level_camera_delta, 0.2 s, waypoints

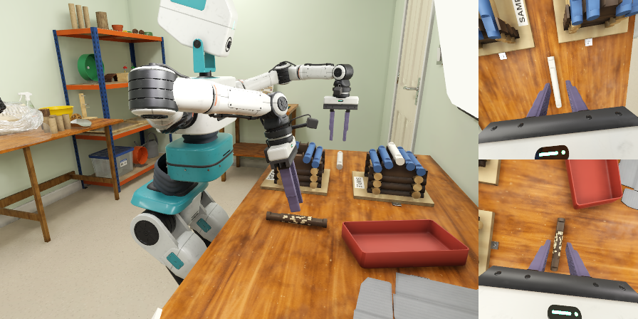R 141 344 730, 25 97 -7, -31 1 -95, 40. L 399 291 1232, -1 100 0, -95 0 31, 40. Base. Camera 404, -1 29 96, 100 2 0

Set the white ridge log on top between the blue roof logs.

R500500500500500500500 L520532517500500499500 B500500500
